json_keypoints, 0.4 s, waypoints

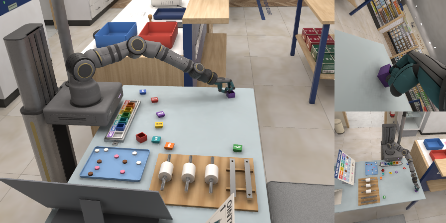R 701 256 854, 40 -12 -91, 86 38 33, 0, tips 18 37 67, 15 41 105, 5 37 63. Base. Camera 654 -1293 1682, -15 85 -51, 99 15 -5
{"arm": {"points": [652.7, 270.6, 962.9, 692.5, 252.1, 850.7, 709.7, 259.8, 857.4], "thumb": [17.5, 37.0, 67.4], "index": [14.7, 40.6, 104.8], "middle": [5.2, 36.8, 62.7]}, "base": [0.0, 0.0, 0.000]}

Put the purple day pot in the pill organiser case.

{"arm": {"points": [620.9, 277.2, 962.1, 660.3, 258.3, 849.9, 677.6, 266.0, 856.5], "thumb": [17.8, 37.3, 67.6], "index": [13.7, 40.5, 104.8], "middle": [5.1, 36.5, 62.7]}, "base": [0.0, 0.2, 0.000]}
